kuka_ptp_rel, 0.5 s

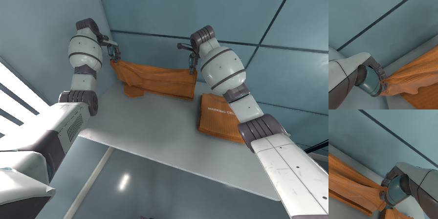R joints 87 7 -44 78 22 -91 40, 907 53 230, -1 1 -100, 100 1 -1, 1, tips 23 51 151, 30 73 154, 6 71 153. L joints 82 32 7 58 27 -84 -21, 907 621 229, 0 0 -100, -100 -1 0, 2, tips 23 -50 151, 30 -73 154, 6 -73 153. Torso joints 449. Base. Head 17 49. Camera 206 23 623, 63 20 -75, 30 -96 0

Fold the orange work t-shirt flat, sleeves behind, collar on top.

R: PTP_REL {A1 3.60, A2 -1.93, A3 0.92, A4 -6.50, A5 0.65, A6 1.81, A7 -2.40}
R: GRIP(0.0)
L: PTP_REL {A1 6.96, A2 -0.72, A3 -2.44, A4 -8.77, A5 -1.52, A6 2.55, A7 -1.44}
L: GRIP(0.0)
